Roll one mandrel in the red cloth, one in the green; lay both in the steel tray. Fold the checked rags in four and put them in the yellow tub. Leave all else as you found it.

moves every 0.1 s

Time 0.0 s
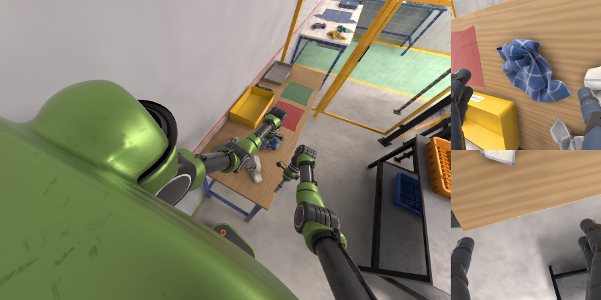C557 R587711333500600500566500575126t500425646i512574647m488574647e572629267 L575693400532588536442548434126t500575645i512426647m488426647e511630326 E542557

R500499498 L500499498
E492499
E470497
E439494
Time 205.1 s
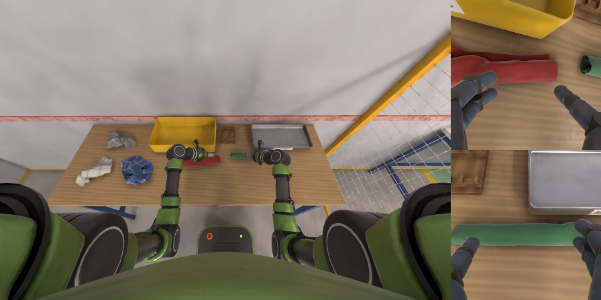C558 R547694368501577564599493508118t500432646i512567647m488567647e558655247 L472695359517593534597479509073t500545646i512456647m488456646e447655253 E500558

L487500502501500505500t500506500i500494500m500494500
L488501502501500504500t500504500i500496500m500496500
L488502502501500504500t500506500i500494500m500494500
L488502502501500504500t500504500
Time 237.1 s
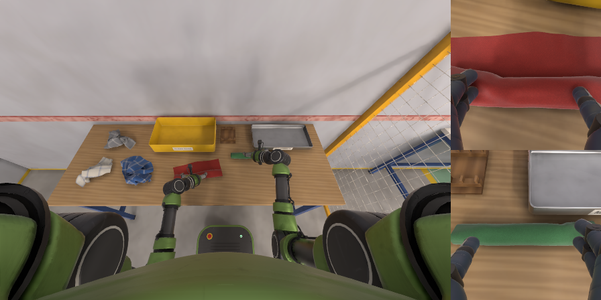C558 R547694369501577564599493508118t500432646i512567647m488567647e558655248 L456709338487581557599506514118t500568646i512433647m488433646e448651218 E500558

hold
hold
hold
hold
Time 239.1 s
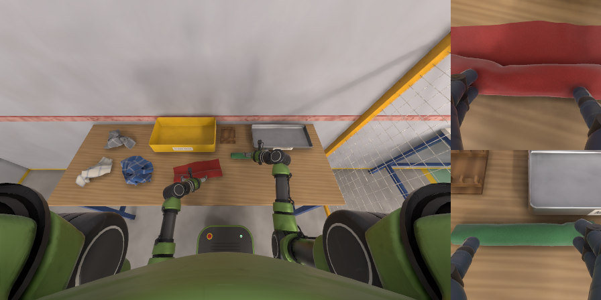C558 R547694368501577564599493508118t500432646i512567647m488567647e558655248 L456711334487581557599506514119t500569646i512433647m488433646e448649214 E500558

L499497507
L499497507
L499497508m500501500
L499497508501501500500
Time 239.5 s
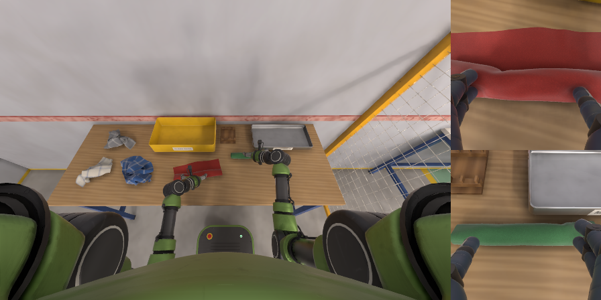C558 R547694369501577564599493508118t500432646i512567647m488567647e558655248 L455710337487581557599506514119t500569646i512433647m488432646e448650217 E500558

L499497508t500499500
L499498508
L499497508
L499498508
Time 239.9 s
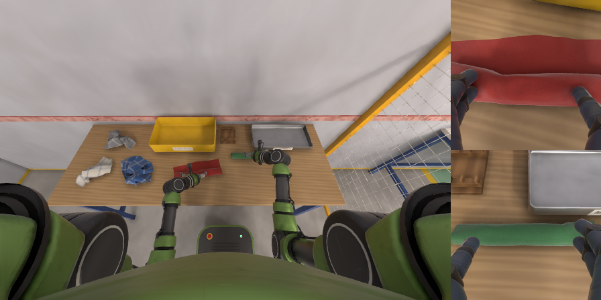C558 R547694369501577564599493508118t500432646i512567647m488567647e558655248 L455709340487581557599506513118t500568646i512433647m488433646e448651220 E500558

L499498509
L499499509
L498499509
L498499508
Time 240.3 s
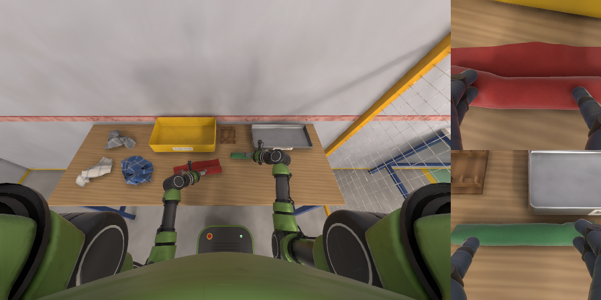C558 R547694369501577564599493508118t500432646i512567647m488567647e558655248 L455709343487581557599506513118t500568646i512433647m488432646e448652223 E500558

hold
Lm500501501
L500500500
hold
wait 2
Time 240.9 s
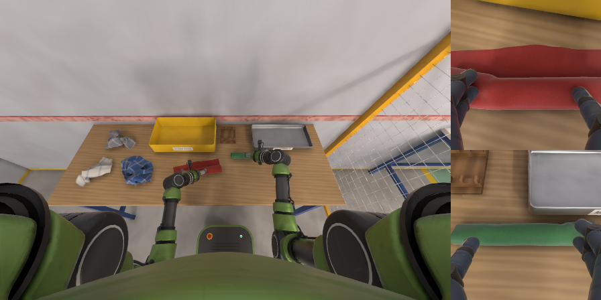C558 R547694369501577564599493508118t500432646i512567647m488567647e558655248 L454709344487581557599506513118t500568646i512433647m488432647e448652224 E500558

hold
Lt500501500
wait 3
Lt500499500
L500498499m500502500
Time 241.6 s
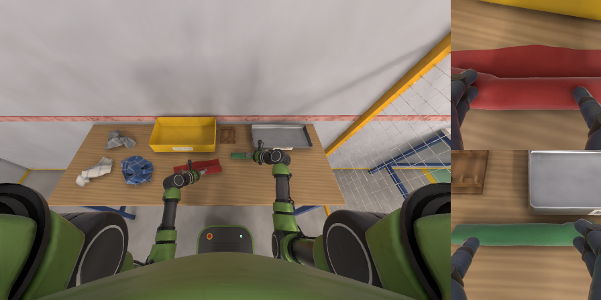C558 R547694369501577564599493508118t500432646i512567647m488567647e558655248 L454709344487581557599506513119t500569646i512433647m488432647e448652224 E500558

L500495499
L500493498
L500492495m500499500
L500494490
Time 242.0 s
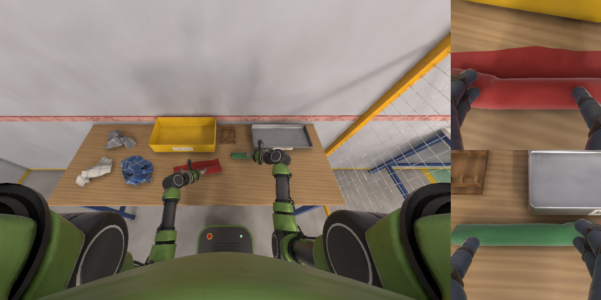C558 R547694368501577564599493508118t500432646i512567647m488567647e558655248 L454707344487581557599506513117t500568646i512433647m488435647e448652223 E500558

L500497483
L500502482
L500506486
L500509492
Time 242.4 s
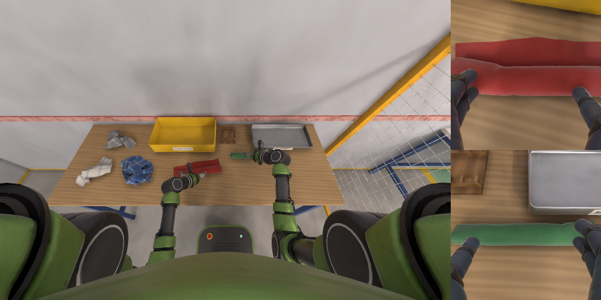C558 R547694368501577564599493508118t500432646i512567647m488567647e558655248 L455707338487581557599506513118t500568646i512433647m488433647e449651219 E500558

L500510497
L500509501
L500507504
L500504507
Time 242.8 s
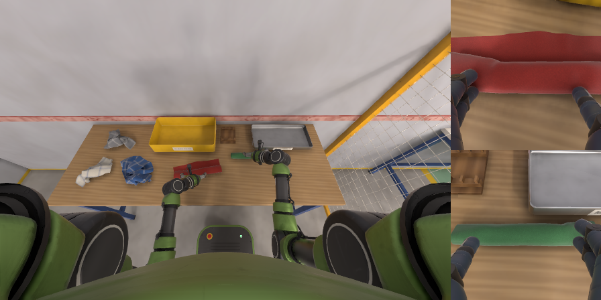C558 R547694368501577564599493508118t500432646i512567647m488567647e558655248 L455711338487581557599506513118t500568646i512433647m488433647e449651219 E500558

L499500507
L499498507
L499497507
L499497507
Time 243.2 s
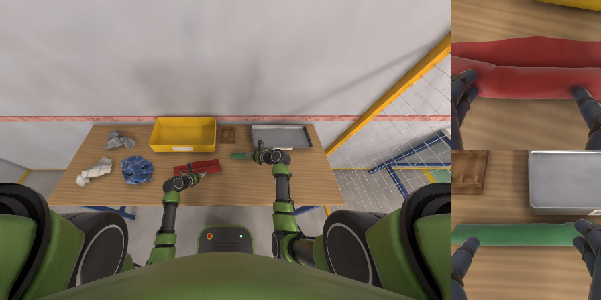C558 R547694368501577564599493508118t500432646i512567647m488567647e558655248 L454711341487581557599506513118t500568646i512433647m488433647e448652222 E500558

L499497508
L499497508
L499497508
L499498508
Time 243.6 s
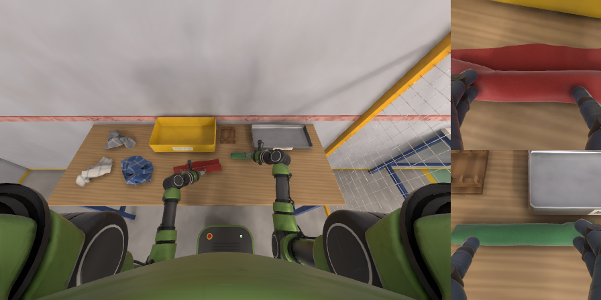C558 R547694368501577564599493508118t500432646i512567647m488567647e558655248 L454710344487581557599506513118t500568646i512433647m488433647e448652224 E500558

L499497508
L499498508
L499499508
L498499509
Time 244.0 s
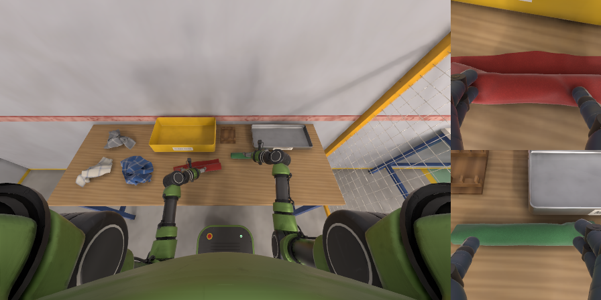C558 R547694368501577564599493508118t500432646i512567647m488567647e558655248 L454709347487581557599506513118t500568646i512433647m488433647e448653227 E500558

L498499509
L499499508
hold
Lm500501500
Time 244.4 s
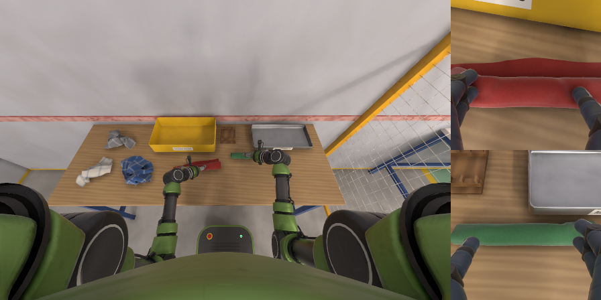C558 R547694369501577564599493508118t500432646i512567647m488567647e558655248 L453708350488581557599506513118t500568645i512433647m488432647e448654230 E500558

hold
hold
L500498499
L500495498
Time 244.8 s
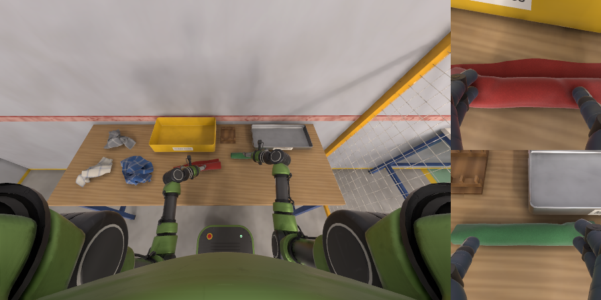C558 R547694369501577564599493508118t500432646i512567647m488567647e558655248 L453708350488581557599505513118t500568645i512433647m488433646e448654230 E500558

L500493497
L500493493
L500496486
L500500481
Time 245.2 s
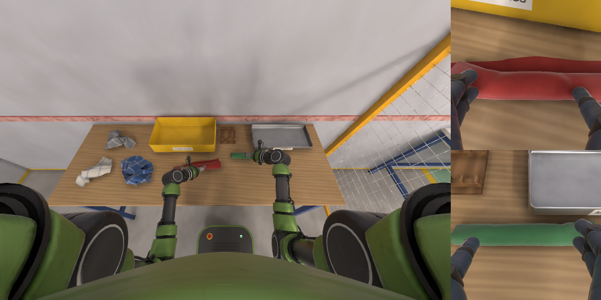C558 R547694368501577564599493508118t500432646i512567647m488567647e558655248 L453706347488581557599506513118t500568645i512433647m488433646e448653228 E500558

L500503483
L500507489
L500509495
L500510499
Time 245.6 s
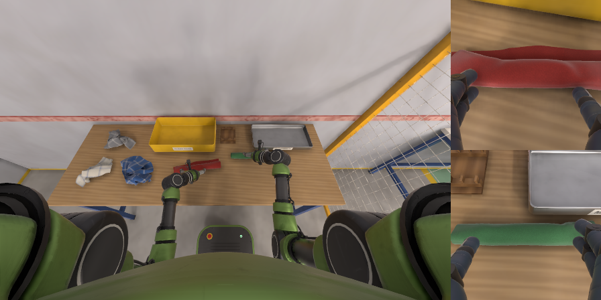C558 R547694368501577564599493508118t500432646i512567647m488567647e558655248 L453708344487581557599506513118t500568645i512433647m488433646e449652224 E500558

L500509503
L500506506
L500502507
L499499507
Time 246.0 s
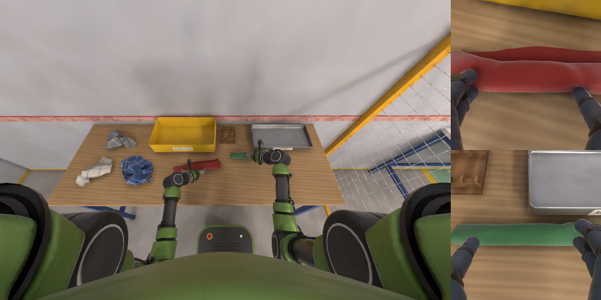C558 R547694368501577564599493508118t500432646i512567647m488567647e558655248 L453711346487581557599506513118t500568645i512433647m488433646e448653226 E500558

L499497507
L499497507
L499496508
L499497508
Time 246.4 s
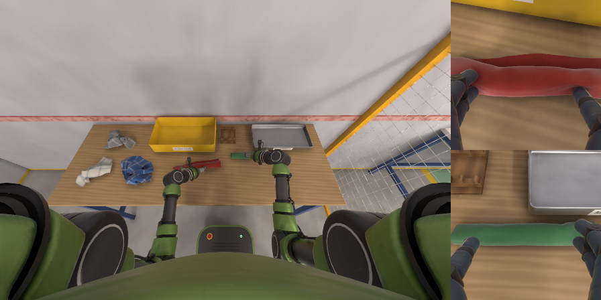C558 R547694368501577564599493508118t500432646i512567647m488567647e558655248 L453710349487581557599506513118t500568645i512433647m488433646e448653229 E500558

L499497508
L499498508
L499498508
L499498508
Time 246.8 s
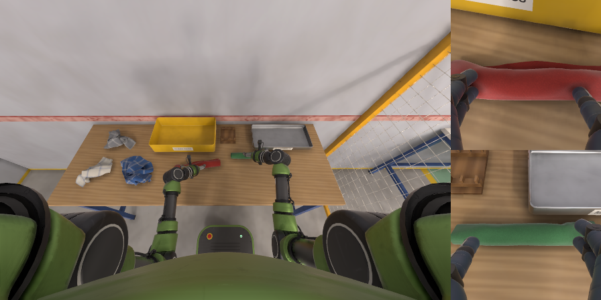C558 R547694368501577564599493508118t500432646i512567647m488567647e558655248 L453709352487581557599506513118t500568645i512433647m488433646e448654232 E500558

L499498508
L499498509
L498499509
L498500508
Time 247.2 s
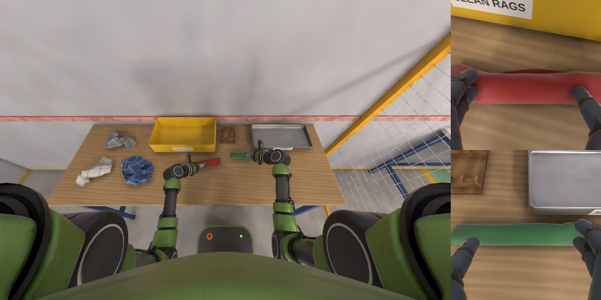C558 R547694368501577564599493508118t500432646i512567647m488567647e558655248 L452709355487581557599506513118t500568645i512433647m488432646e448654235 E500558

L499500505
hold
L500501501m500501501
hold
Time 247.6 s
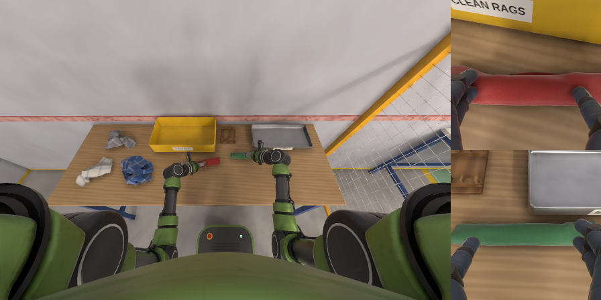C558 R547694369501577564599493508118t500432646i512567647m488567647e558655248 L452708356487581557599506513118t500568645i512433647m488432646e448654236 E500558

hold
Lm500502501
L500499500
L500496499
L500494498
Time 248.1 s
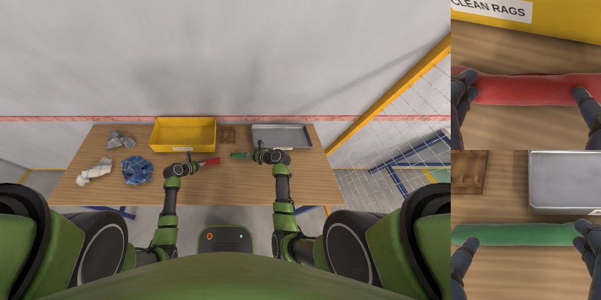C558 R547694368501577564599493508118t500432646i512567647m488567647e558655248 L452708356487581557599506513118t500568645i512433647m488433647e448654236 E500558

L500493496m500502500
L500494491m500500499
L501497483
L502501482
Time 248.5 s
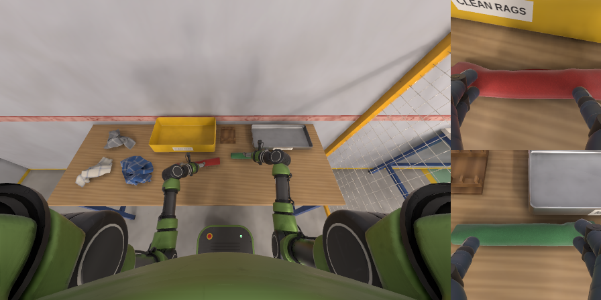C558 R547694368501577564599493508118t500432646i512567647m488567647e558655248 L452706354487581557599506513117t500568645i512433647m488434647e448654233 E500558

L501505486m500499500
L501508493
L500510497
L500509501
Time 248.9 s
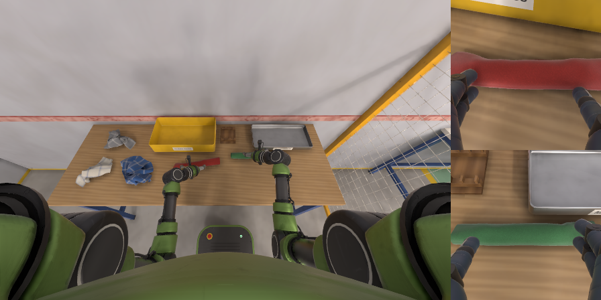C558 R547694368501577564599493508118t500432646i512567647m488567647e558655248 L452709351487581557599506513118t500568645i512433647m488433646e448654231 E500558

L500507504
L500504507
L500501507500501500500
L499499506
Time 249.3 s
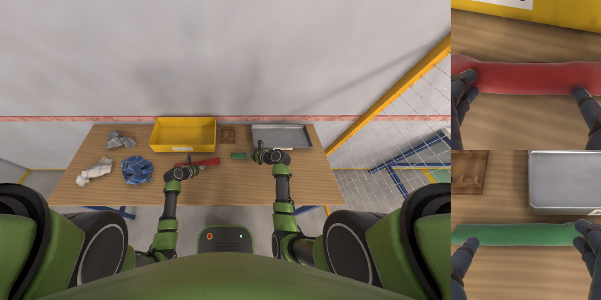C558 R547694368501577564599493508118t500432646i512567647m488567647e558655248 L452711353488581557599506513118t500568645i512433647m488433646e448654233 E500558

L499497506
L499496507
L499496508
L499497507
